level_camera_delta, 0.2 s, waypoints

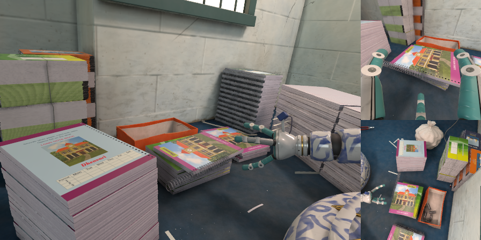R 233 298 683, -88 24 41, 47 49 73, 142, tips 0 -82 147, 71 41 147, -71 41 147. Camera 480, 3 33 94, 100 -9 0

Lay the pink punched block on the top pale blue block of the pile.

R500503501500500500500t500501500i499499500m501499500
